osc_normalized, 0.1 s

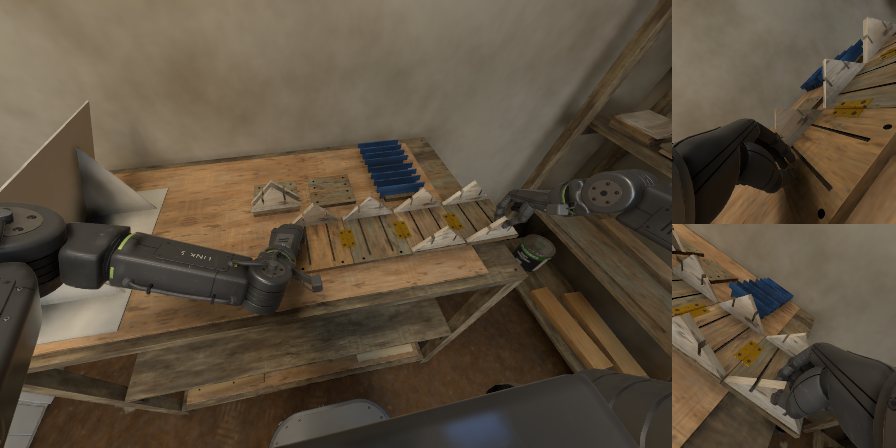R 429 -471 76, -1 18 -98, 100 2 -1, 4, tips 13 31 104, 20 47 104, 6 47 104, -8 36 47, -18 35 43. L 483 5 37, 41 -11 -90, -87 24 -43, 6, tips 13 -30 104, 20 -49 105, 6 -49 105, -8 -34 55, -18 -33 50. Base. Head -11 50. Camera 124 -14 527, 63 -12 -77, -19 -98 0

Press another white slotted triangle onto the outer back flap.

[0.002, -0.002, 0.002, 0.000, 0.000, 0.000, 1.00, -0.019, -0.119, 0.072, 0.011, 0.057, 0.028, 0.006, 0.060, 0.032, 0.000, 0.000, 0.000, 0.000, 0.000, 0.000, 0.000, 0.000, 0.000, 0.000, 0.000, 0.000, 0.45, 0.000, 0.000, 0.000, 0.000, 0.000, 0.000, 0.000, 0.000, 0.000, 0.000, 0.000, 0.000, 0.000, 0.000, 0.000, 0.000, 0.000, 0.000, 0.000, 0.000]
